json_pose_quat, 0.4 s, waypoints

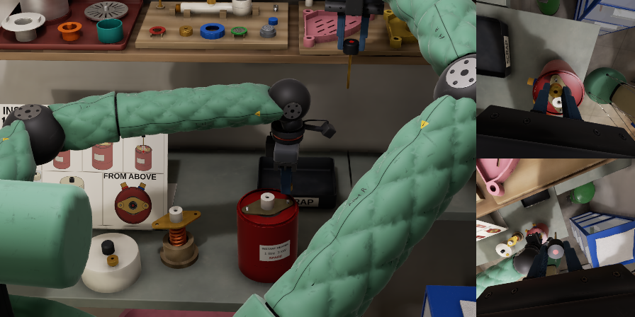R 879 -375 526, 0 1 -100, 0 -100 -1, 30. L 804 -260 220, 0 0 -100, -100 -3 0, 23. Camera -481 -396 1182, 81 15 -57, 17 -98 -2
{"right": {"position": [0.879, -0.375, 0.526], "rotation": [0.003, -1.000, 0.001, 0.001], "gripper": 0.030}, "left": {"position": [0.804, -0.260, 0.220], "rotation": [0.000, -0.718, 0.696, 0.001], "gripper": 0.023}}

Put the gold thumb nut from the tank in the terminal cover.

{"right": {"position": [0.879, -0.374, 0.526], "gripper": 0.000}, "left": {"position": [0.785, -0.121, 0.221], "rotation": [-0.002, -0.611, 0.792, 0.001], "gripper": 0.000}}
